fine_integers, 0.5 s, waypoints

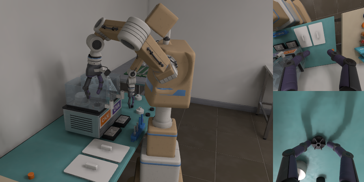R 259 -525 16, 0 0 -100, -27 -96 0, 45, tips 0 -29 146, 0 32 146. L 347 329 474, 8 -3 -100, 42 91 0, 48, tips 0 33 146, 0 -32 146. Base. Camera 77 1253 868, 7 -93 -37, -100 -9 3
25897,-52530,1567,31107,-4289,-62,4476,0,-2948,14620,0,3188,14650,34736,32889,47420,6636,29797,-245,4847,0,3297,14606,0,-3211,14640,0,0,0

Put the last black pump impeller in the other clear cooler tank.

25914,-52455,1480,31153,-4276,-52,2300,0,-1953,14412,0,2081,14474,34731,32897,47424,6636,29797,-241,4872,0,3332,14541,0,-3189,14641,1,1,0
